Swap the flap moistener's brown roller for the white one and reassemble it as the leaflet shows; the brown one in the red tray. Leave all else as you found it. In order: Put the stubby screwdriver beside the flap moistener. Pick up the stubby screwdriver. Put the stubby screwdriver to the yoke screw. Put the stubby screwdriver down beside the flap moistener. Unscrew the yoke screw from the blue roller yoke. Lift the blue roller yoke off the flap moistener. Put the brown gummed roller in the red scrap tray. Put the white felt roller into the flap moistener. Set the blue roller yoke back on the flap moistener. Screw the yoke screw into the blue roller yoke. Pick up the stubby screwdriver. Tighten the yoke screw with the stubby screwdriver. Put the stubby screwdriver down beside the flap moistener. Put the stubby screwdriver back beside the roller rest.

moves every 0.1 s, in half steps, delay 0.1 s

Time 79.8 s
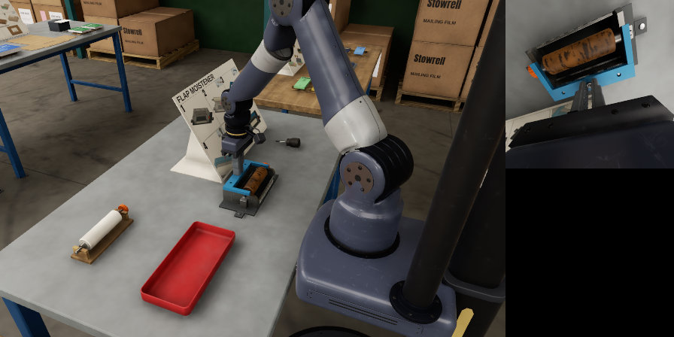C533 R490657488500600500486500401010e522529451

R502500501500396500500
R502500501500396500500
R502500501500396500500
R502500501500396500500
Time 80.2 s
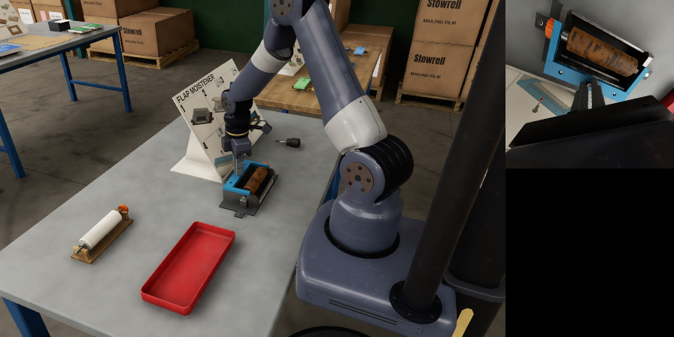C533 R490657487500600500559500420010e522529451

R502500501500396500500
R502500501500396500500
R500500500500396500500
R500500500500396500500
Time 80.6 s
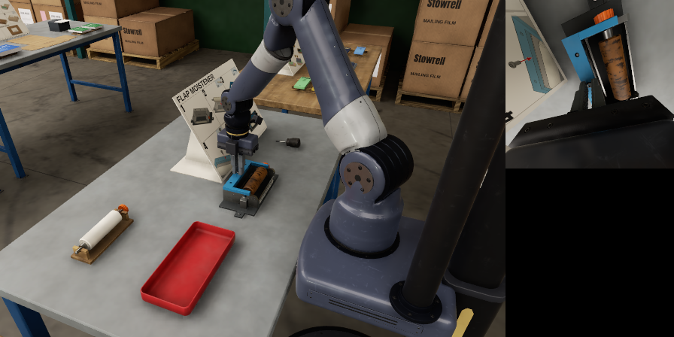C533 R490657487500600500597500474010e522529451

R500500500500394500500
R500500500500402500510
R500500500500438500508
hold
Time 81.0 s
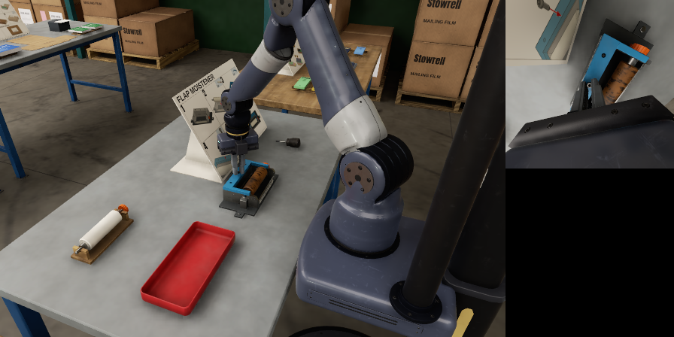C533 R490657488500600500589500545017e522529451

hold
R502500501500508500500
R502500501502544501500
R503500499501582503500
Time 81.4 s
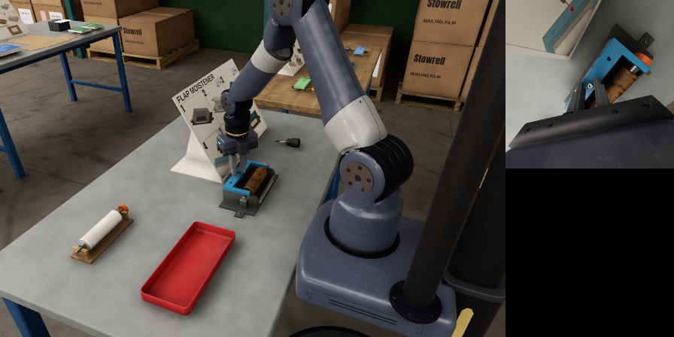C533 R490657488500600500593500537018e522529451

R501500498499602502500
R500498500500604500500
R500498500500604500500
R501498498500604500500
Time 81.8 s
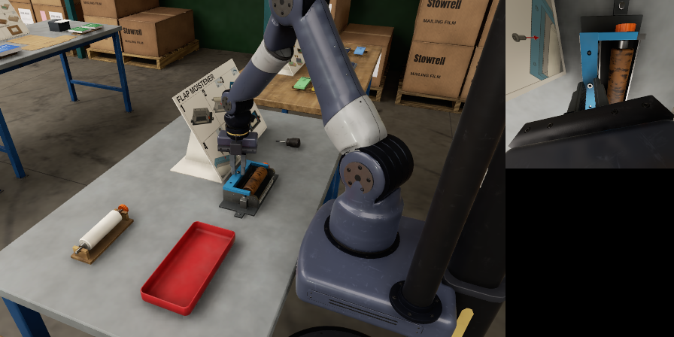C533 R490657488500600500596500471018e522529451

R503500499500604500500
R503500499500604500500
R503500499500604500500
R500498500500604500500
